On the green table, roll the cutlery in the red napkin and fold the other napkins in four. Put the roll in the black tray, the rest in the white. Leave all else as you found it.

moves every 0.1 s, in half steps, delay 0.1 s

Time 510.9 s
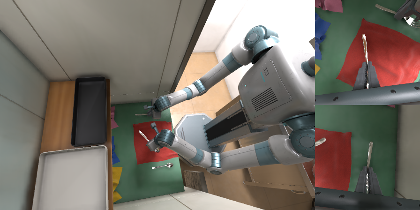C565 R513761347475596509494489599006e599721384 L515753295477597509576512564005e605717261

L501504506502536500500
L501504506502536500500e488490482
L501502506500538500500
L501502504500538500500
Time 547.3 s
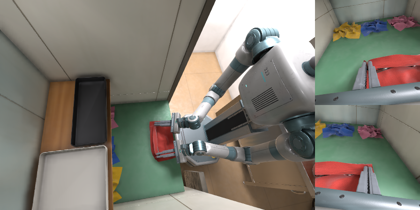C565 R524756328418556511512500599002e634729385 L528755276418556490488500599011e667728273

hold
hold
hold
R500500502500500500507 L500498502500500500507
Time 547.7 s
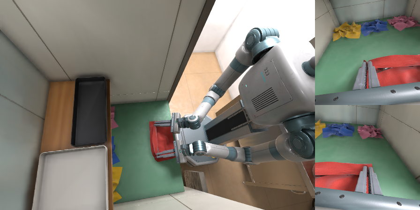C565 R524756328418556511512500599006e634729385 L528755275418556490488500599006e667728273

hold
R502500502 L502498502
hold
R502498500498500500507 L502498502500500500507
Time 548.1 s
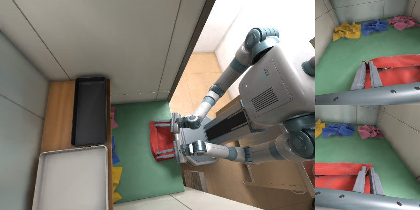C565 R524756328418556511512499599013e634729385 L528755275418557490488500599013e667728273

R502498500
R504498501 L504498501500500500503
R513498503 L513498503
R521496504500500500505 L525498503
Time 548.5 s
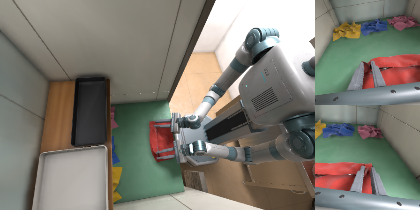C565 R525756328418556510512500599020e635729385 L528755276418557490488500599023e667728273

R529496504 L531496504
R531496504500500500503 L533496503500500500505
R531496504e518502508 L533496503
R531496504e516502509 L536498505500500500503
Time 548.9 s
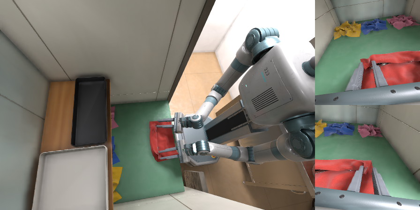C565 R530755328418556510512500599028e638729386 L533755276418557490488500599028e671728274

R538496504500498498500 L544498505500500498500
R546498505501498494505 L553498507499500496500
R552496505501496494500 L561498508501500494500
R556498504500496492503 L563498507501500494505
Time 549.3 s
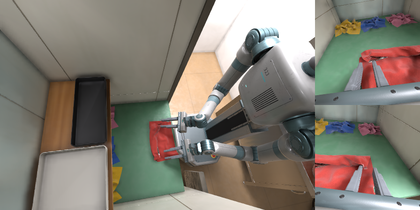C565 R537755329419558509511500599033e643729388 L541755277419558490488500599031e678726274

R554496505499496494500 L563498507501500494500
R550496504499498494500 L559498506501500494500
R534498505 L542500505
R517498503500500498500
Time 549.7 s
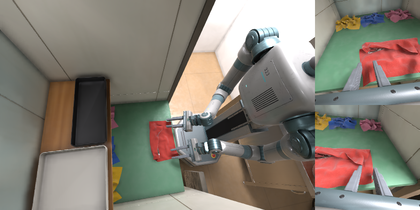C565 R546755329421561507509500600036e650729390 L552755278422561490488500599036e688724275

R504500501
hold
hold
hold
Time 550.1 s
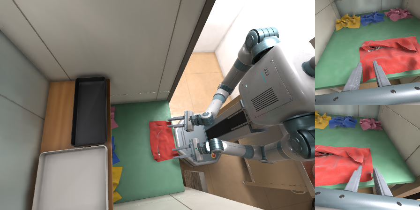C565 R547755329421562507509500600036e651729390 L554755278422562490488500599036e690723275

hold
R506504501500498490503e490500502 L507504503500500492500
R511510502498496482504 L511510506502500481500
R513512501499494476500 L514512509503500477500
R515516501499494478500 L515514511503500477500
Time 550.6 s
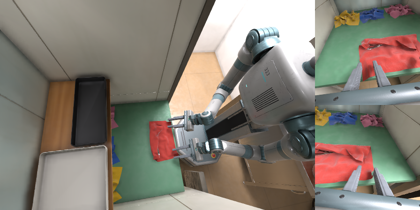C565 R548756329426567506508500600040e650729390 L555756278426567491488500599036e688723275

R512516499499496484500 L512518510503500483500
R509518502 L507518505
R505512503 L505512503
hold
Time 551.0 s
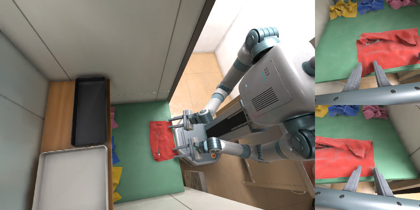C565 R550759329432573504505500600040e649729390 L556759280433573492488500599036e685725276

L502500502
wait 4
R502500500 L502502502
R502506500 L500506502
R502508500500500500492 L500508502500500500493
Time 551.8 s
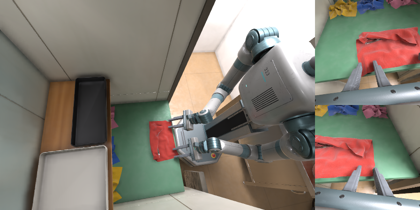C565 R550760330432573504505500600040e649729390 L556760280433574492488500599036e685725276

hold
L502504502500500500492
hold
hold
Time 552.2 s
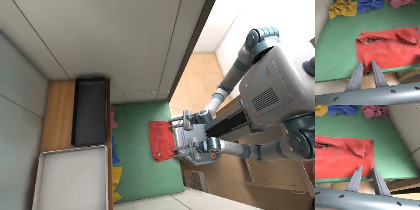C565 R550760329432573504505500600032e650729390 L556760280432573492488500599028e685724276

hold
R502502500
hold
hold
R500504502
hold
L500502502
hold
L500504502
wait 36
R502504500500500498490 L502504502500500498493
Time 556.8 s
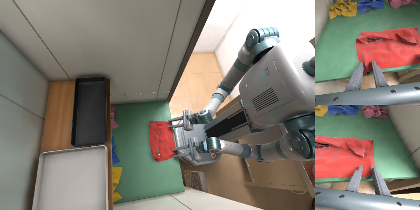C565 R550760329432573504505500600032e650729390 L556760280432573492488500599028e685724276

R502504500500500498490
hold
R500504502502500500500
R500504500502500500493 L500504502500500500492
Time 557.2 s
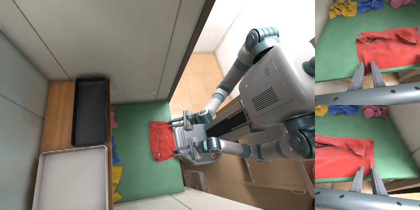C565 R550760329432573503505500600022e650729390 L557760280432573491488500599021e685724276

hold
hold
hold
R502504500500500498493 L500502500500500498495
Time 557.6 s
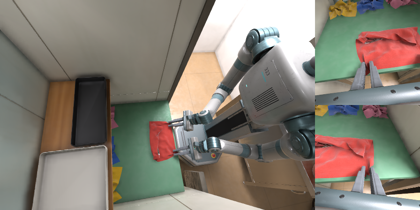C565 R550760329432573504505500600016e649729390 L556760280432573491488500599014e685724276

L500504502
hold
R500504502500500500500
R500504500500500500495 L500504502502500500495
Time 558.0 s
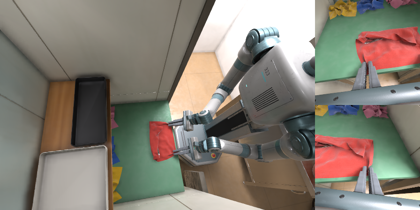C565 R550760329432573504505500600008e649729389 L556760280432573491488500599008e685724277

hold
R502504500
hold
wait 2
L500502502500500498510
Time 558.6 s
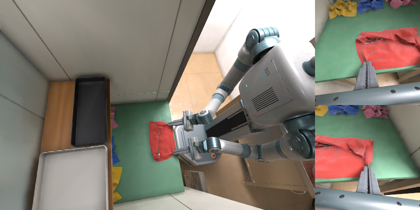C565 R550760329432573504505500600002e650729389 L556760280432573492487500599002e685724276

L500500500500500498518
L498496500
L498490498
L498480498
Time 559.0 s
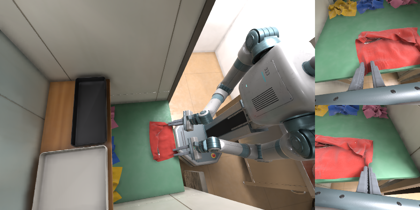C565 R550760329432573504505500600002e650729389 L556760281433574492487500599020e685725277

L496470499500502498500
L487466499
L479466498501500496496
L463470500502500489500
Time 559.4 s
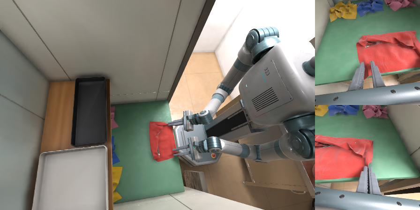C565 R550760329432573504505500600002e650729389 L555755280433574492488500599020e682725276

L451476500502500481495
L435480501503500477500
L429486503503500475497
L427486501502500473500
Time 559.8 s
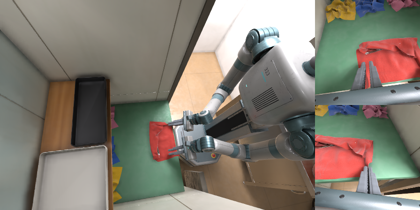C565 R550760329432573504505500600002e650729389 L545751280442581493488500599007e665729277

L429490503502500473500
L435492501503500477500
L441498502502500481500
L445502501501500485500
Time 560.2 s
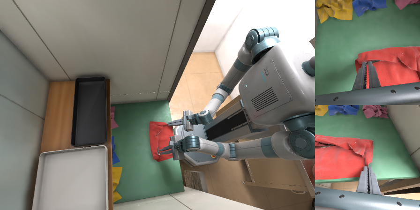C565 R550760329432573504505500600002e650729389 L532750280456589495488500599008e640728279

L447504501501500487492
L449506501501500487500
L453506502501500487500
L470504502502500489500
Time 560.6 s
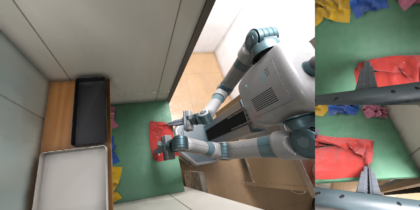C565 R550760329432573504505500600002e650729389 L522751280464593495488500599000e625726279

L486500501
hold
hold
hold
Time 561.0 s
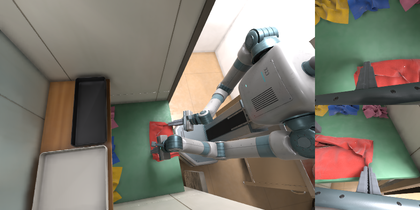C565 R550760329432573504505500600002e650729389 L519752281467594496488500599000e618724280

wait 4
L502500500
hold
hold
hold
L496508501
L492514500
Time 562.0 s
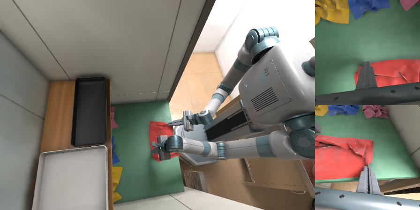C565 R550760329432573504505500600002e650729389 L519752280467594496488500599000e619724279

L488520501
L490518500
L507516503
L526512505
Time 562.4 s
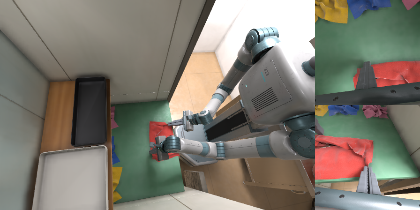C565 R550760329432573504505500600002e650729389 L517755280467594496488500599000e618723279

L538506504
L540502504
L536500505
L534502505
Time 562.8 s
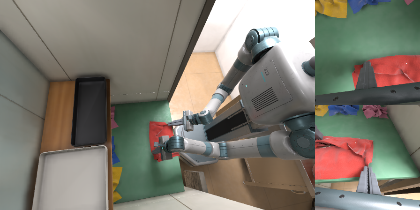C565 R550760329432573504505500600002e650729389 L523757281467594496488500599000e623725280

L532504506499500504500
L531508504500500508500
L531510504498500511500
L531508502498500511500
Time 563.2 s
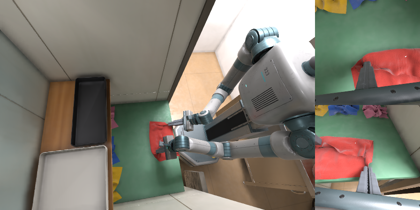C565 R550760329432573504505500600002e650729389 L529758282464593496488500599000e630727280

L531506502
L533504501
L535504501
L537500500500500502500
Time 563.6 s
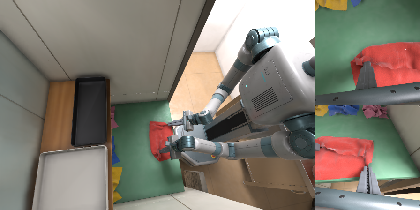C565 R550760329432573504505500600002e650729389 L535759282460592495488500599000e639728280

L545490499499500513500
L548480496497500523512
L550480494497500525500
L544486495497500525513
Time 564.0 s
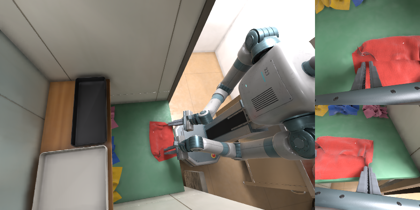C565 R550760329432573504505500600002e650729389 L543757281453588494488500599012e651729279

L538492494497500523500
L536494495497500523512
L536494495497500523500
L536494495496500521500
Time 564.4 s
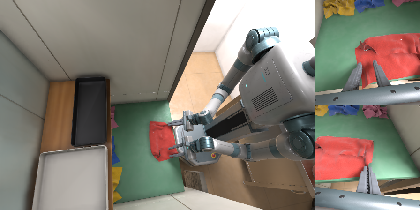C565 R550760329432573504505500600002e650729389 L549756280440580493488500599036e668728278

L526496497499500515500
hold
hold
hold
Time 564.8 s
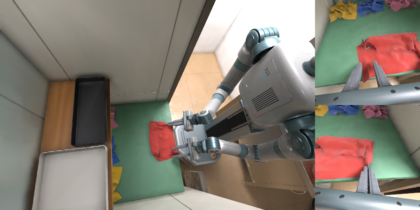C565 R550760329432573504505500600002e650729389 L553755280434575492488500599036e679726276

hold
hold
L511508502498500502500
L521516504
L521522504498500502500
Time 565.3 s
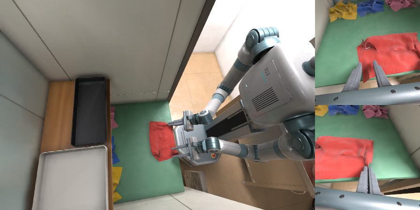C565 R550760329432573504505500600002e650729389 L554756280434574492488500599036e680726276

L515520503
L506514501
hold
hold
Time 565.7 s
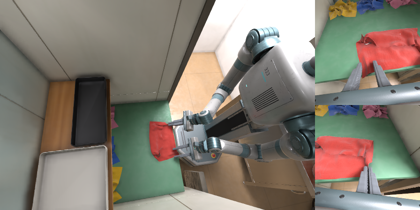C565 R550760329432573504505500600002e650729389 L556759280433574492488500599036e684725277

hold
L500500502
L500504502
L500508502500500500493
hold
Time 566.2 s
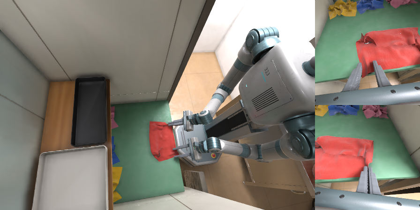C565 R550760329432573504505500600002e650729389 L556760280433574492488500599036e685725277

L502504502500500500492
hold
L502506500500500500492
hold
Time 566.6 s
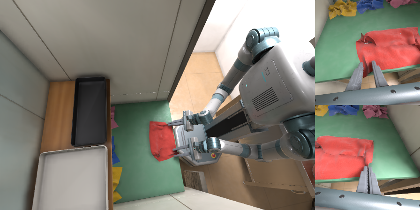C565 R550760329432573504505500600002e650729389 L556760280432573492488500599028e685724277

L500504502500500498493
hold
L500504502500500498494
hold
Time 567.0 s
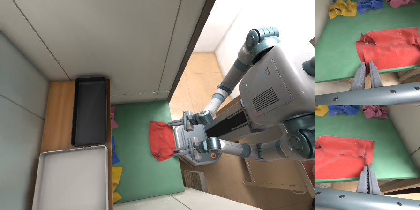C565 R550760329432573504505500600002e650729389 L556760280432573491488500599014e685724277

L500504502500500500495
hold
hold
hold
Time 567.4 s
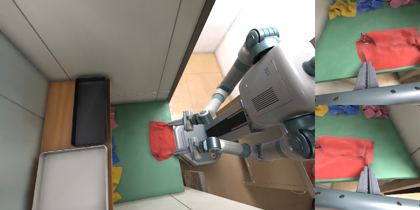C565 R550760329432573504505500600002e650729389 L556760280432573491488501599002e685724277

R496484501499500496500 L496484501501500496500
R490466500499502494500 L490466500503500493500
R484448499499502494500 L481448498
R479446498501502494500 L479446498503500493500
R473444498500502492500 L475444497502500491500
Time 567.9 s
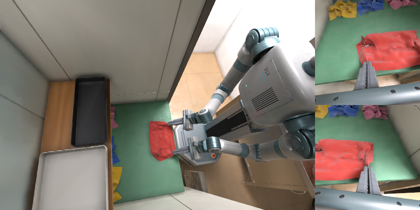C565 R548756329434575504506500600002e648729387 L555756280434575492488500599002e681726277

R467446497499502488500 L466444495502498489500
R458448497499504488500e435496452 L458448495501500487500
R454452495499504486500e423492455 L451452492501500485500
R448456495499502486500e409490466 L447456493501500485500
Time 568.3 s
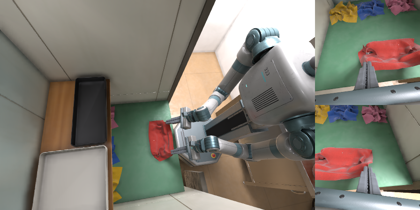C565 R543746328439579505507500600002e639728379 L549746279439579493488499599002e667728278

R446462495499500486500e397488479 L445462493501500485500
R444466496499500486500e400486482 L445466493501500487500
R446470495499500486500e401482488 L447470493501500487500
R450472494498500488500e407478495 L452472494502500489500
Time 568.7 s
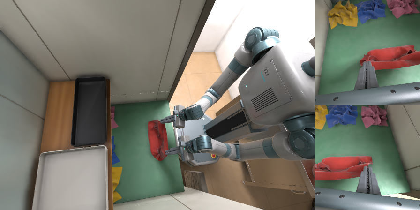C565 R532739327446584505508500600002e622726374 L539739278446584494488500599002e646729278

R456476495498500490500e422480496 L456476495500500490500
R460478496498500492500e437480491 L460476496500500492500
R467480497498500492500e441480494 L467478497501500494500
R479484498e457486501 L479484498501500496500
